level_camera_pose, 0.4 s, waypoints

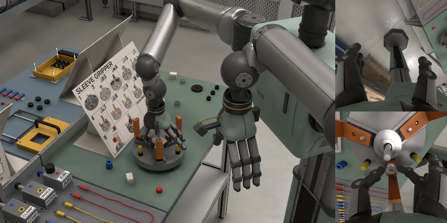R -38 1018 1209, 4 100 1, 100 -4 0, 28, tips 0 -24 144, 23 86 142, 0 22 146, -23 87 141. L 139 679 750, 0 100 0, -34 0 94, 126, tips 0 76 145, 23 -74 147, 0 -74 147, -23 -74 147. Base. Camera 1119, 0 59 81, 100 1 0
R490754552504600501600496500028t500500500i500500500m500500500r500500500 L535670438500600500466500594126t500500500i500500500m500500500r500500500 B500500500

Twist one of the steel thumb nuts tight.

R491754552503600503584496555024t500501501i500517487m500500501r500515488
